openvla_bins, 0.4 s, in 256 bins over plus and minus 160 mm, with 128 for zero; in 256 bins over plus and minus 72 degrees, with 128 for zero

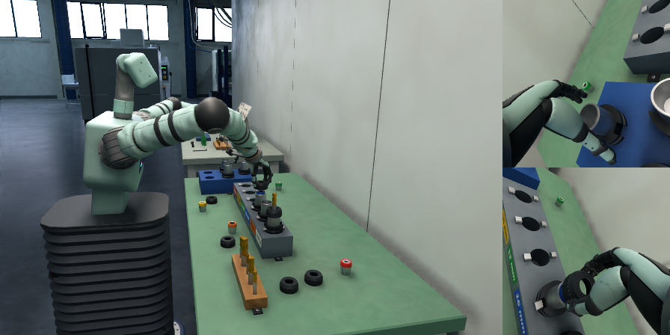R 36 60 1329, -1 97 26, 72 -18 68, 43, tips 13 10 104, 20 65 105, 5 66 105. L -34 -25 1806, -1 97 26, -93 -10 34, 81, tips 13 11 103, 20 -89 104, 5 -90 105. Camera 576, 1 -97 -26

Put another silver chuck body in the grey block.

128 128 128 128 128 128 87 128 128 128 128 128 128 128 128 128 129 129 126 128 128 128 255 128 128 128 128 128 128 128 128 128
